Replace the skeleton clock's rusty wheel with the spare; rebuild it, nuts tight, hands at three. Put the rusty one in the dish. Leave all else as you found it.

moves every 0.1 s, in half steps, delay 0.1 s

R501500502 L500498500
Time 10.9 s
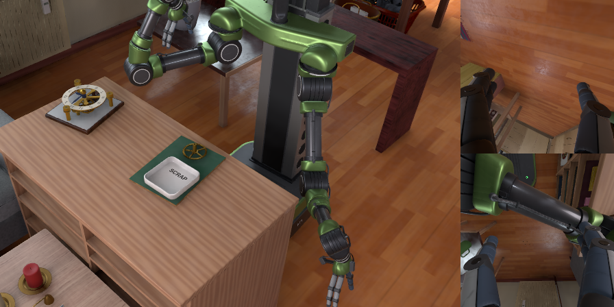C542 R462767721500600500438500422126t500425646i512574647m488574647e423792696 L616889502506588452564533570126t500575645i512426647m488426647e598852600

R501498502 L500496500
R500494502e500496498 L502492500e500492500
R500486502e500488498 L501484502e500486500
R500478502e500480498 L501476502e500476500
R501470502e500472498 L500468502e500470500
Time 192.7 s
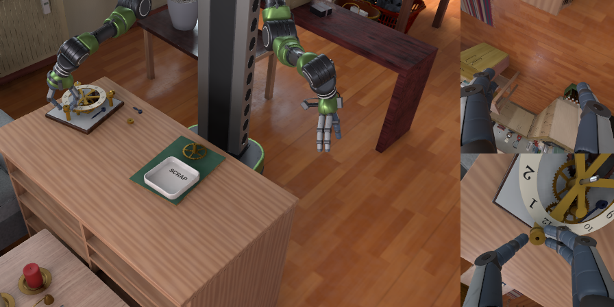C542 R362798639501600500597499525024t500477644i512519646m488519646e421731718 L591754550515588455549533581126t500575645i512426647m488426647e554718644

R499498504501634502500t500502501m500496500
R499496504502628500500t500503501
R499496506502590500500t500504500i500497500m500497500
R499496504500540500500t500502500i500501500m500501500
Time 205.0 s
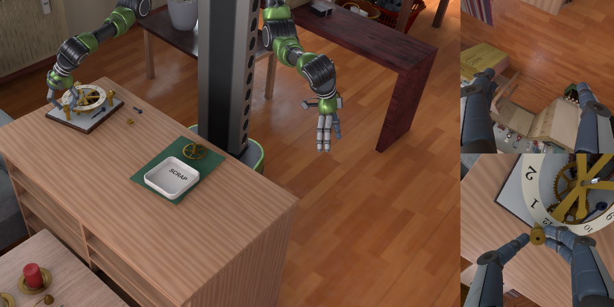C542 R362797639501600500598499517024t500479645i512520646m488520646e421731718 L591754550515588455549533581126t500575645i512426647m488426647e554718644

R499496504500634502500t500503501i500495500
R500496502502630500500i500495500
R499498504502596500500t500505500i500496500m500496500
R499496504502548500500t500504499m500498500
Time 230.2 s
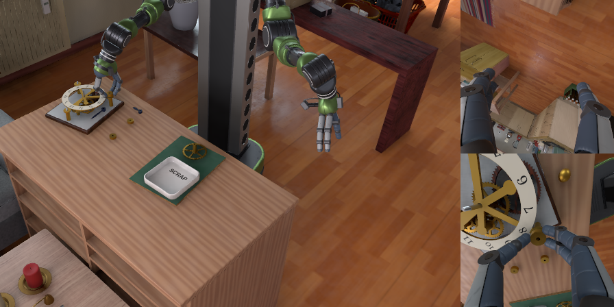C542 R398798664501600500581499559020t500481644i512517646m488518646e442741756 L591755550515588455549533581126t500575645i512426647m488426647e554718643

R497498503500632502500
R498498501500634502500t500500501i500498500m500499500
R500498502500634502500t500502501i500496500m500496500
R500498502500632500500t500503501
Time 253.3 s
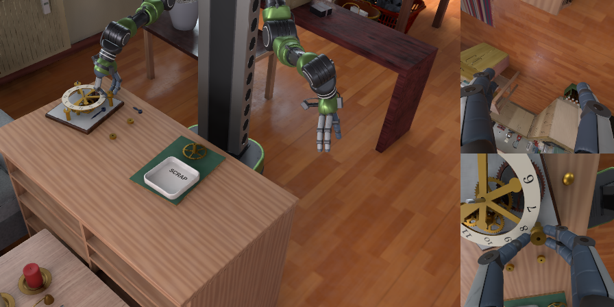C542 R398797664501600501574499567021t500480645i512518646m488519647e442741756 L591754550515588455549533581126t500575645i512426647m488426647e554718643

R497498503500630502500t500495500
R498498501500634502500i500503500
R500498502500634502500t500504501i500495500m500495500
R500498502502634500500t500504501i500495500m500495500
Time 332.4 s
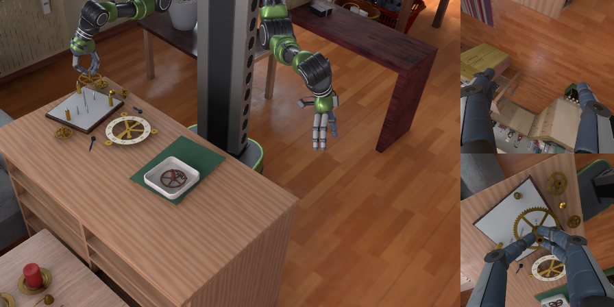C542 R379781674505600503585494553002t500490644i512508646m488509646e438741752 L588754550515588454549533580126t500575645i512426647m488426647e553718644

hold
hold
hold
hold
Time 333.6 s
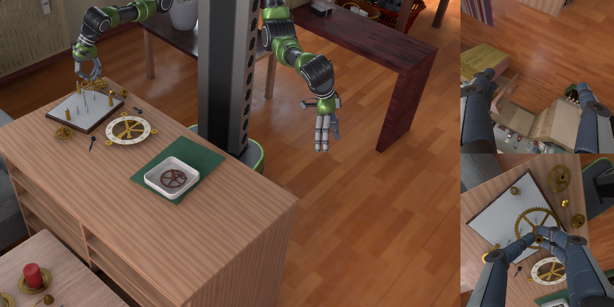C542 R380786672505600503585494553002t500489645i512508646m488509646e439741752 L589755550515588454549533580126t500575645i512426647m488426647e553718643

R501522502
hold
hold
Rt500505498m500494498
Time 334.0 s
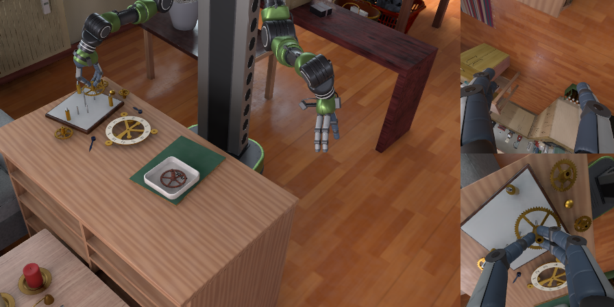C542 R380793672505600503585494553001t500490645i512508646m488509646e439741752 L589755550515588454549533580126t500575645i512426647m488426647e553718643

hold
R497498503t500504499
R497502503i500498500
R497506503m500495498
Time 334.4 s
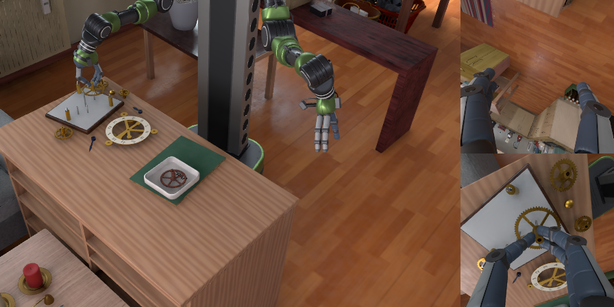C542 R380793672505600503585494553002t500489645i512508646m488509646e439741752 L589755550515588454549533580126t500575645i512426647m488426647e553718643

R497510503t500503499i500499500m500496498
R497512503502500500500t500502499i500499500m500497499
R497512503t500501499i500500499m500498499
R498512501
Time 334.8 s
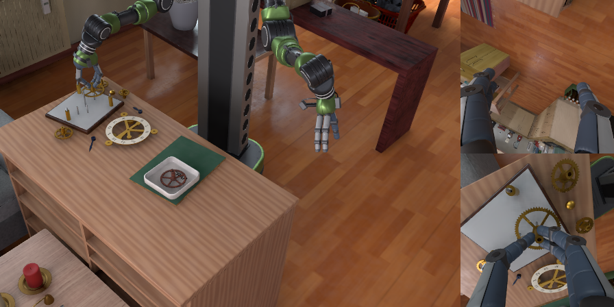C542 R380794672505600503585494553002t500489646i512508647m488509646e439741752 L589755550515588454549533580126t500575645i512426647m488426647e553718643

R500512502i500501500m500498499
R500508502t500503499i500499500
Rt500506498i500497499m500495498
Rt500507497i500495498m500494497
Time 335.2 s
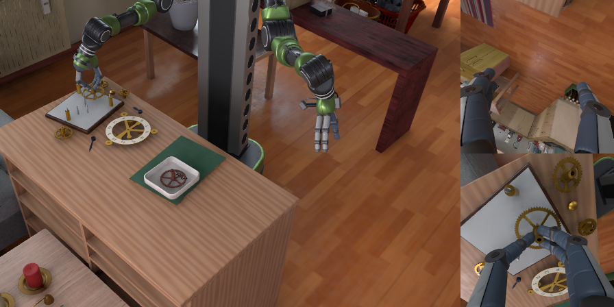C542 R379797672504600504585494553003t500489645i512509646m488509646e439741752 L589755550515588454549533580126t500575645i512426647m488426647e553718643

hold
Rt500505498i500497499m500494498
hold
R500506502i500497499
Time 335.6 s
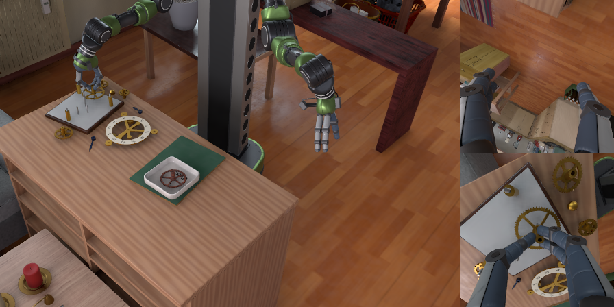C542 R379797672504600504585494553001t500490645i512508646m488509646e439741752 L589755550515588454549533580126t500575645i512426647m488426647e553718643

R499516504
R499526504t500504499
R500528502t500503499i500498499m500495498
R500526502
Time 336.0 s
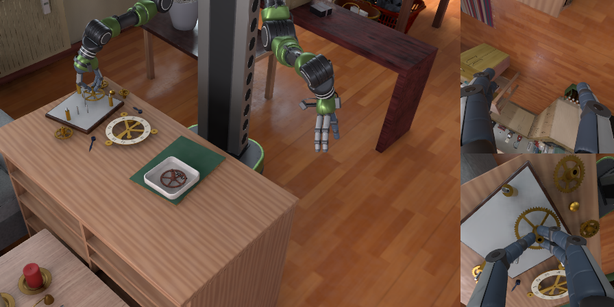C542 R379800672504600504585494553001t500490645i512508646m488509647e439741752 L589755550515588454549533580126t500575645i512426647m488426647e553718643

R500520502t500502499i500499500m500496499
R500512502t500501499m500498499
R500506502t500501500i500500499m500501500
Rt500499500i500501500m500502500
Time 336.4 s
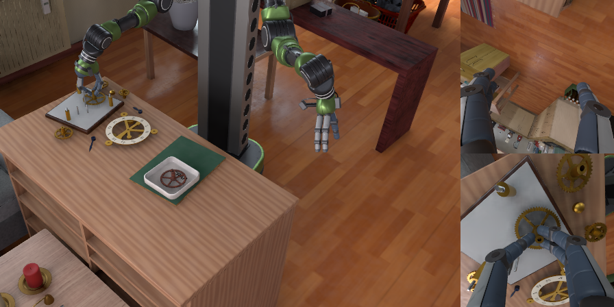C542 R379804672504600504585494552003t500489645i512508647m488509647e439741752 L589755550515588454549533580126t500575645i512426647m488426647e553718643

Rt500497500i500503500m500503500
Rt500496500i500504500m500504500
Rt500495500i500507500m500506500
Ri500507500
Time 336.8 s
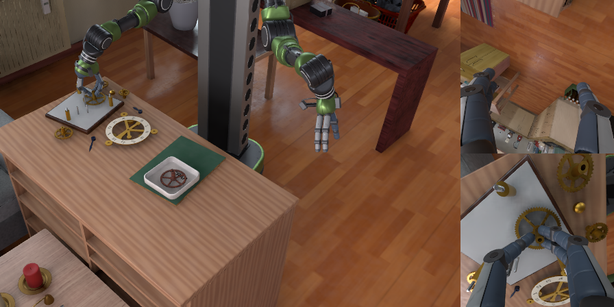C542 R379804672504600504585494553007t500486645i512510646m488512647e439741752 L589755550515588454549533580126t500575645i512426647m488426647e553718643

hold
Ri500501500m500501500
hold
hold
R499480504
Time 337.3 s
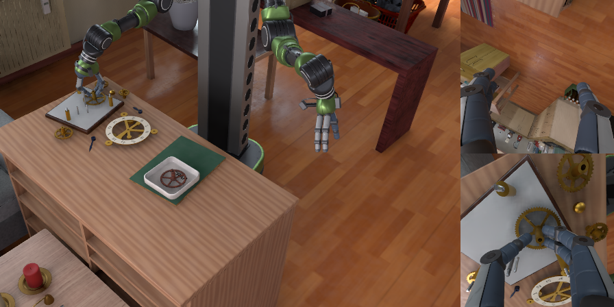C542 R379804672504600504585494553016t500483645i512516646m488516647e439741752 L589755550515588454549533580126t500575645i512426647m488426647e553718643

R500458502
R497432497
R494422488500498500500
R486434464
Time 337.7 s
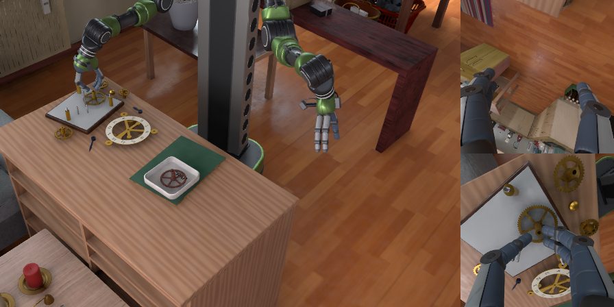C542 R379796672504600504585494553016t500483645i512516646m488516647e439741752 L589755550515588454549533580126t500575645i512426647m488426647e553718643

R476456437500496500500
R465480410500494500500
R459494394499494498500
R457504385499494498500
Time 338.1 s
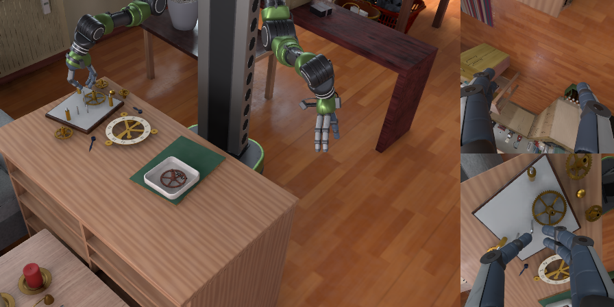C542 R376789662504600504584494554016t500483645i512516646m488516647e433740743 L589755550515588454549533580126t500575645i512426647m488426647e553718643

R457508385498494500500
R459512386498494500500
R460516388498494500500
R463528395498494500500
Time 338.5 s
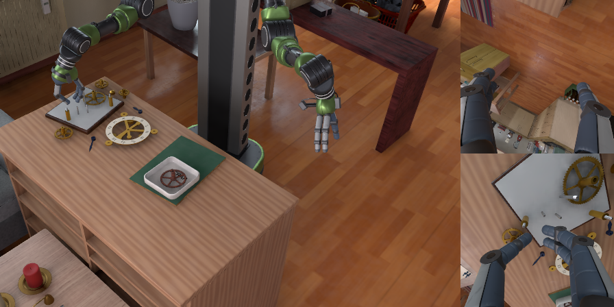C542 R367791638505600504581493558016t500483645i512516646m488516647e423734724 L589755550515588454549533580126t500575645i512426647m488426647e553718644

R466538408
R476544437498496500500
R485540466
R494528490
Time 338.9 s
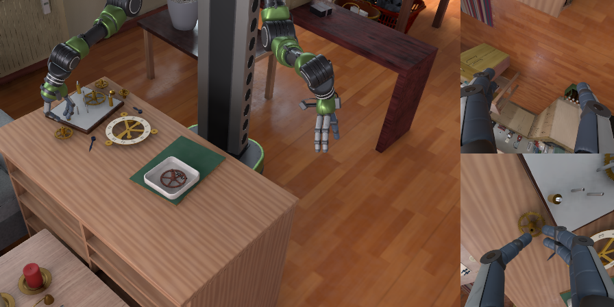C542 R362798622506600505579493560016t500483645i512516646m488516647e414723706 L589755549515588455549533580126t500575645i512426647m488426647e553718644

R498512500498500501500
hold
hold
hold
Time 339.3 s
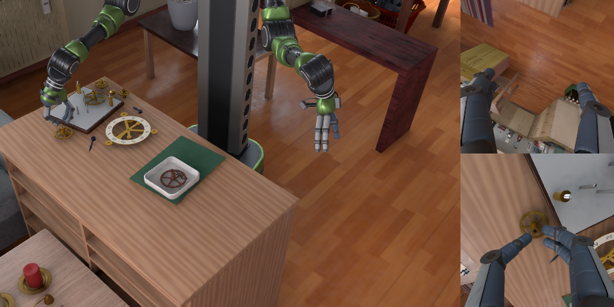C542 R362800621505600504579494561016t500483645i512516646m488516647e413720703 L589755550515588454549533580126t500575645i512426647m488426647e553718644

R496510501
R492522498
R492532498
R494534499
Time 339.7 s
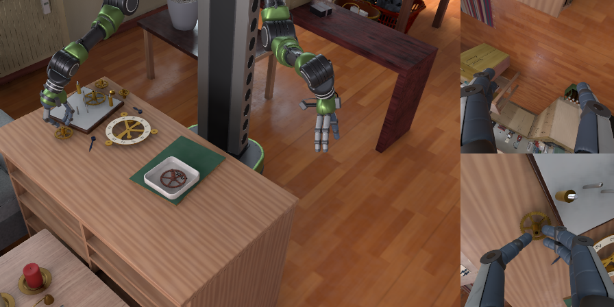C542 R361802621505600504579493561016t500483645i512516646m488516647e412719702 L589755550515588454549533580126t500575645i512426647m488426647e553718644

R500530502
R500520502500500502500
R501510502
hold
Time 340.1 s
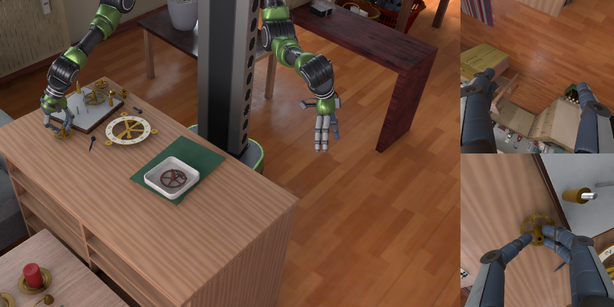C542 R361808620505600504579494560016t500483645i512516646m488516647e410715698 L589755550515588454549533580126t500575645i512426647m488426647e553718644

hold
Rt500504500i500497500m500496500
Ri500496500m500495500
Rt500504500m500495500
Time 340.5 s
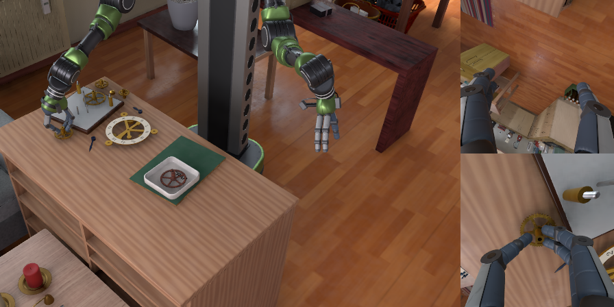C542 R361809620504600504579494560013t500485645i512515646m488515647e410715698 L589755550515588454549533580126t500575645i512426647m488426647e553718644

Rt500504500i500496500m500496500
Rt500502499i500499500m500498499
Rt500505498i500497499m500496498
Rt500501500i500499500m500499500
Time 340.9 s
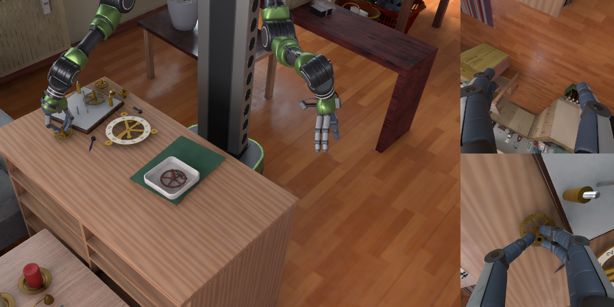C542 R361809620504600504579494560005t500488645i512511646m488511646e410715698 L589755550515588454549533580126t500575645i512426647m488426647e553718644

Rt500503499i500497499m500497499
Rt500505499i500496499m500495499
Rt500505498
Rt500505498
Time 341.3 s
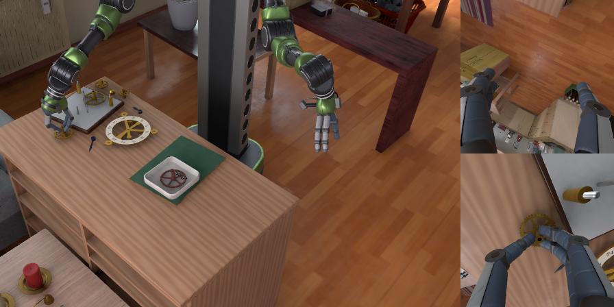C542 R361809620504600504579494560003t500489645i512511646m488510646e410715698 L589755550515588454549533580126t500575645i512426647m488426647e553718644

Ri500496498
hold
hold
hold
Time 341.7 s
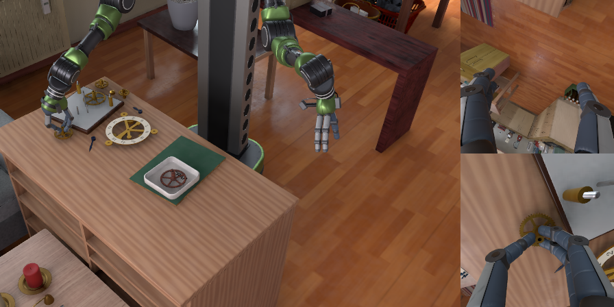C542 R361809620504600504579494560002t500490645i512510646m488509646e410715698 L589755550515588454549533580126t500575645i512426647m488426647e553718644

hold
R499496504
hold
hold
R501476506
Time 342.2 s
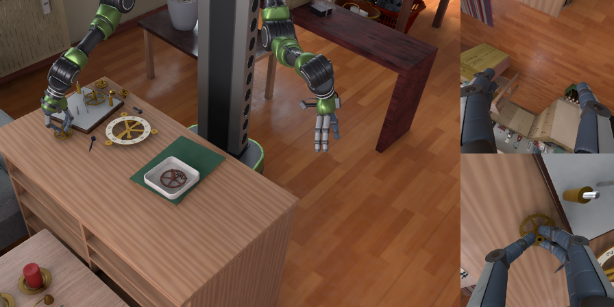C542 R361809620504600504579494560002t500490645i512510646m488509646e410715698 L589755550515588454549533580126t500575645i512426647m488426647e553718644

R500454508
R504424517
R508404528
R516398547
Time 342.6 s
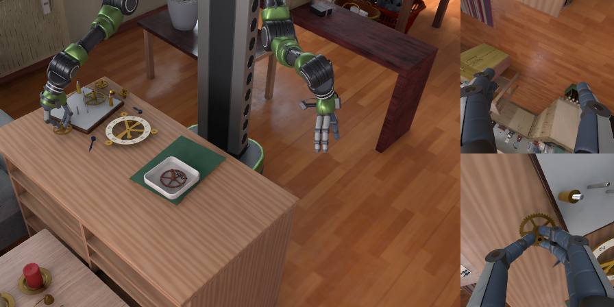C542 R361804621504600504579494560002t500490645i512510646m488509646e412720703 L589755550515588454549533580126t500575645i512426647m488426647e553718644

R520406566
R527432588i500497499m500495498
R533456606500502498500
R536472617
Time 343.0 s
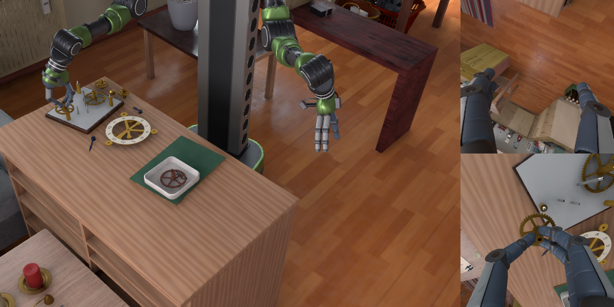C542 R364786631504600503579495561002t500490645i512510646m488509646e419729716 L589755550515588454549533580126t500575645i512426647m488426647e553718644

R538478620
R534482611
R528486593
R518500564
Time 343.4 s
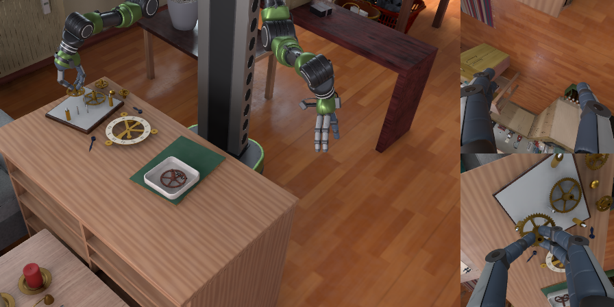C542 R371781652505600503580495560002t500490645i512510646m488509646e428737734 L589755550515588454549533580126t500575645i512426647m488426647e553718644

R510514537
R504516517
hold
R499502504
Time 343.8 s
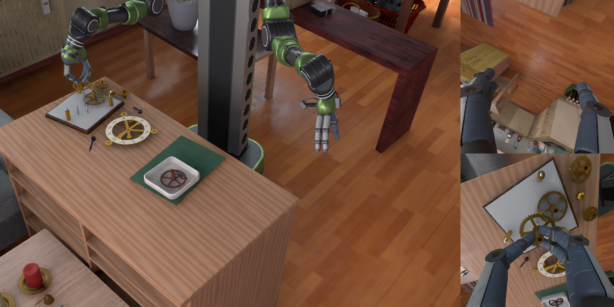C542 R373782660505600503580494560002t500490645i512510646m488509646e431739741 L589755550515588454549533580126t500575645i512426647m488426647e553718643

hold
hold
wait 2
R500500500
hold
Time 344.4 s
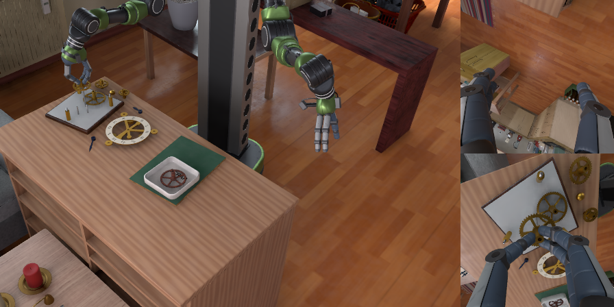C542 R373783661505600504580494560002t500490645i512510646m488509646e432739741 L589755550515588454549533580126t500575645i512426647m488426647e553718644

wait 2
R499500504
R499504504500500498500
R500508502499500494500
R500510502499500494500
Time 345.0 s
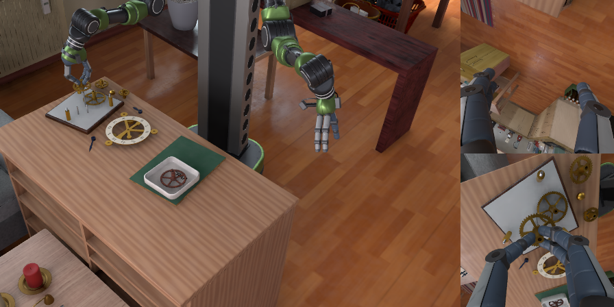C542 R373783660505600504580494560002t500490645i512510646m488509646e431739741 L589755550515588454549533580126t500575645i512426647m488426647e553718644

R498512501
R500512502500500498500
R500512502
R499512504
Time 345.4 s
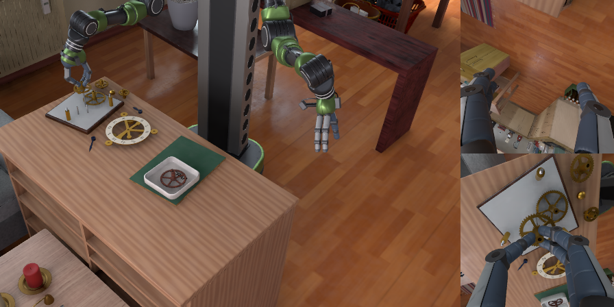C542 R373785660508600504580491560002t500490645i512510646m488509646e431739740 L589755550515588454549533580126t500575645i512426647m488426647e553718644

R499512504
R499512504
R500512502
R500510502
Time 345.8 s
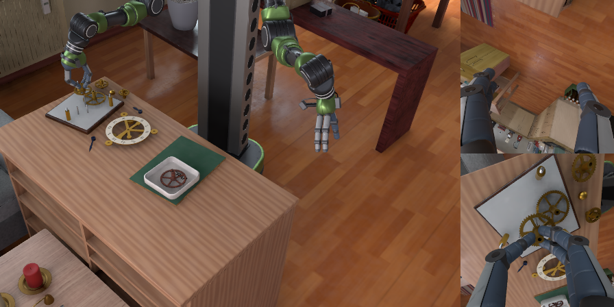C542 R373788660508600504580491560002t500490645i512510646m488509646e431739740 L589755550515588454549533580126t500575645i512426647m488426647e553718644

hold
hold
hold
R500512502
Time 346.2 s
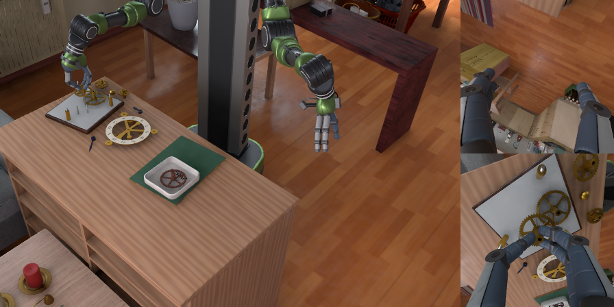C542 R373789660508600504580491560002t500490645i512510646m488509646e431739740 L589755550515588454549533580126t500575645i512426647m488426647e553718644

R500524502
R499534504t500504499m500494497
R499534504
R499536504
